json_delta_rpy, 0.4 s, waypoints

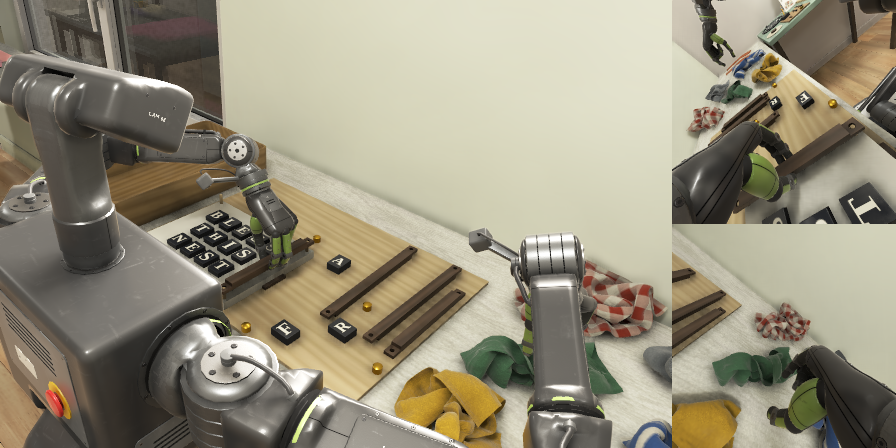R 482 -384 157, 0 0 -100, 100 -2 0, 29, tips 15 16 124, 15 77 126, 6 43 74, -10 40 66, -22 39 59. L 426 140 61, -3 0 -100, 3 100 0, 17, tips 15 -29 124, 23 -61 125, 6 -61 125, -10 -43 56, -22 -42 51. Base. Camera -211 -552 724, 66 54 -52, 66 -75 5

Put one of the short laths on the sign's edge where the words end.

{"right": {"position": {"x": -0.1, "y": -0.1, "z": 0.0}, "thumb": {"thumb_x": 0.2, "thumb_y": 0.1, "thumb_z": 0.0}, "index": {"index_x": 0.0, "index_y": -0.6, "index_z": -0.2}, "middle": {"middle_x": 0.0, "middle_y": 0.0, "middle_z": 0.1}, "ring": {"ring_x": 0.0, "ring_y": -0.1, "ring_z": 0.1}, "little": {"little_x": 0.2, "little_y": 0.0, "little_z": 0.1}}, "left": {"position": {"x": -0.9, "y": 0.4, "z": -17.8}, "rotation": {"roll": 0.0, "pitch": 0.0, "yaw": -0.1}, "grip": 0.03, "thumb": {"thumb_x": 0.0, "thumb_y": -6.1, "thumb_z": -1.0}, "index": {"index_x": 0.0, "index_y": 2.4, "index_z": -0.5}, "middle": {"middle_x": 0.0, "middle_y": 2.0, "middle_z": -0.5}, "ring": {"ring_x": -0.5, "ring_y": 0.5, "ring_z": 0.5}, "little": {"little_x": 0.4, "little_y": 0.0, "little_z": -0.1}}, "base": {"forward": -0.1, "left": -0.1, "turn_left": 0.0}}
